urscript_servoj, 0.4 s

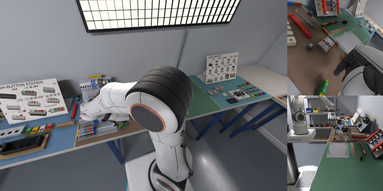R joints -40 9 125 -59 81 113, 432 148 936, 0 0 -100, 25 -97 0, 40, tips 22 24 176, 22 109 178, 9 61 105, -14 57 94, -30 55 85. Torso joints 518. Base. Head -19 45. Camera 18 131 1587, 67 -23 -71, -32 -95 0
servoj([-0.7059, 0.1521, 2.1789, -1.0226, 1.4206, 1.9684])
rq_move(181)
set_thumb([0.022, 0.024, 0.176])
set_index([0.022, 0.109, 0.178])
set_middle([0.009, 0.061, 0.105])
set_ring([-0.014, 0.057, 0.094])
set_little([-0.030, 0.055, 0.085])
set_torso([0.518])
set_base([0.000, 0.000, 0.0000])
set_head([-0.3291, 0.7840])

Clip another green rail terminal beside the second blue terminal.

servoj([-0.7022, 0.2710, 2.1909, -1.0131, 1.2851, 2.1012])
set_thumb([0.021, 0.024, 0.177])
set_head([-0.3272, 0.7840])
